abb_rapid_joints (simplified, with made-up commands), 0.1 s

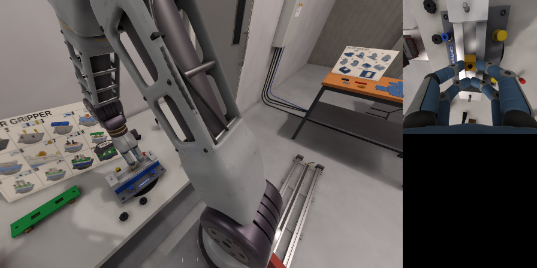R joints -8 25 120 1 44 7, 692 59 100, -15 -1 -99, 99 0 -15, 15, tips 18 -15 146, 18 17 146, -18 7 143, -18 -5 143. Torso joints 435. Base. Camera 258 129 564, 51 -54 -66, -73 -69 0
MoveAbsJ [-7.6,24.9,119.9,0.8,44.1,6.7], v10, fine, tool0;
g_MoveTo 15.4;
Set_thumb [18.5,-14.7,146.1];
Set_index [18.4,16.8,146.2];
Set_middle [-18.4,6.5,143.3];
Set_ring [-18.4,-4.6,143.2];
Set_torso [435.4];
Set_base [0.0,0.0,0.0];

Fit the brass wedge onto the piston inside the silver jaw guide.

MoveAbsJ [-7.7,24.6,120.8,0.5,42.1,7.0], v40, fine, tool0;
g_MoveTo 0.6;
Set_thumb [18.5,-1.6,140.3];
Set_index [18.4,-3.3,137.5];
Set_middle [-18.4,-5.4,137.4];
Set_ring [-18.4,7.4,136.6];
Set_base [0.0,0.2,0.0];
